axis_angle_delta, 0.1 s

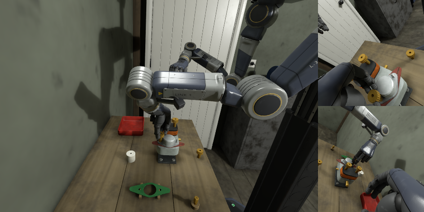R 395 -259 222, 16 27 -95, 48 82 31, 29, tips 15 25 124, 24 69 125, 6 68 125, -10 41 66, -21 39 60. L 489 36 116, 0 0 -100, 51 86 0, 22, tips 15 -28 125, 24 -63 126, 7 -65 125, -10 -40 66, -22 -38 59. Base. Camera 534 518 430, -6 -92 -39, -100 4 6

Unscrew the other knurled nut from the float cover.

right position: 0.0 0.0 0.0; gripper: 2.9; thumb: 0.0 0.0 0.0; index: 0.0 0.0 0.0; middle: 0.0 0.0 0.0; ring: 0.0 -0.1 0.0; little: 0.0 0.0 0.0
left position: 0.0 0.0 -0.1; rotation: 0.00 -0.01 1.00 20.0; gripper: 0.4; thumb: 0.1 -1.5 -0.4; index: -0.1 0.3 -0.2; middle: -0.1 0.5 -0.2; ring: 0.0 0.0 -0.3; little: 0.1 -0.1 -0.2
base: 0.0 0.0 0.0
